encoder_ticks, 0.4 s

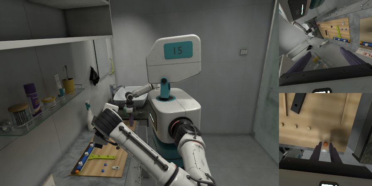R joints 78 113 -95 122 -95 74 23, 235 -508 30, 0 0 -100, -25 -97 0, 33. L joints 106 77 -70 111 145 -71 26, 381 171 423, 16 -86 -48, 39 50 -77, 128. Torso joints 380. Base. Camera 296 804 765, -11 -94 -33, -99 13 -7
2937,3336,965,3433,973,2888,2313,33,3260,2924,1248,3307,3694,1238,2348,128,380,0,0,2048

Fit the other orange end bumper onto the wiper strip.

2937,3335,965,3432,973,2889,2313,11,3260,2924,1248,3307,3694,1238,2348,128,380,0,0,2048
